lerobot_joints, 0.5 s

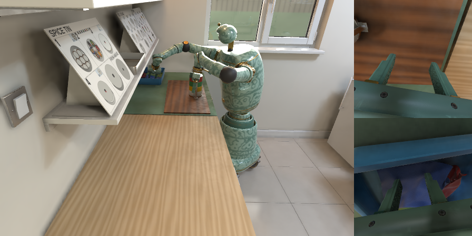R joints 124 31 -124 67 -118 88 -79, 707 -354 42, 20 -36 -91, 98 0 21, 43. L joints 126 50 -91 128 136 -112 94, 461 185 132, 13 0 -99, 34 94 4, 64. Torso joints 152. Base. Camera 830 1580 676, -16 -87 -47, -99 17 2
{"right_j1.pos": 124.1, "right_j2.pos": 31.4, "right_j3.pos": -124.2, "right_j4.pos": 66.6, "right_j5.pos": -117.7, "right_j6.pos": 87.8, "right_j7.pos": -78.6, "right_grip.pos": 39, "left_j1.pos": 126.1, "left_j2.pos": 49.7, "left_j3.pos": -90.8, "left_j4.pos": 127.5, "left_j5.pos": 135.6, "left_j6.pos": -111.5, "left_j7.pos": 94.4, "left_grip.pos": 58, "t1.pos": 151.6, "forward.pos": 0.0, "left.pos": 0.0, "turn_left.pos": 0.0}

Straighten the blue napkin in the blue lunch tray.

{"right_j1.pos": 119.8, "right_j2.pos": 23.2, "right_j3.pos": -126.2, "right_j4.pos": 49.6, "right_j5.pos": -110.9, "right_j6.pos": 96.0, "right_j7.pos": -97.2, "right_grip.pos": 39, "left_j1.pos": 126.1, "left_j2.pos": 49.7, "left_j3.pos": -90.8, "left_j4.pos": 127.5, "left_j5.pos": 135.6, "left_j6.pos": -111.5, "left_j7.pos": 94.4, "left_grip.pos": 58, "t1.pos": 151.6, "forward.pos": -0.1, "left.pos": 0.0, "turn_left.pos": 0.0}
